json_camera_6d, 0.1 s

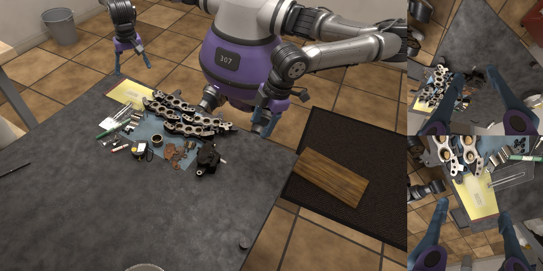R -259 -248 984, -2 65 76, -91 31 -28, 100. L 165 -30 770, -16 67 72, 34 72 -60, 46. Camera 740, 2 -64 -76
{"right": {"position": [-0.259, -0.248, 0.984], "rotation": [0.415, 0.698, -0.583, -0.910, 0.305, -0.281], "gripper": 0.100}, "left": {"position": [0.165, -0.030, 0.770], "rotation": [0.927, -0.151, 0.343, 0.341, 0.723, -0.601], "gripper": 0.046}}

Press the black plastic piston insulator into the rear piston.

{"right": {"position": [-0.272, -0.258, 0.990], "rotation": [0.414, 0.703, -0.579, -0.910, 0.306, -0.280], "gripper": 0.100}, "left": {"position": [0.154, 0.018, 0.748], "rotation": [0.861, -0.207, 0.464, 0.468, 0.679, -0.565], "gripper": 0.046}}
